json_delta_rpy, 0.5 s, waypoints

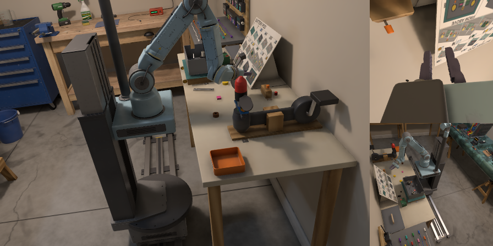R 571 62 937, 85 44 -30, -45 89 3, 24. Base. Camera 214 -1300 1539, 1 85 -52, 99 -8 -11

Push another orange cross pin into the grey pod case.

{"arm": {"position": {"x": 38.7, "y": -60.2, "z": -47.3}, "rotation": {"roll": 4.7, "pitch": -12.5, "yaw": -26.5}}, "base": {"forward": 0.0, "left": -0.2, "turn_left": 0.0}}
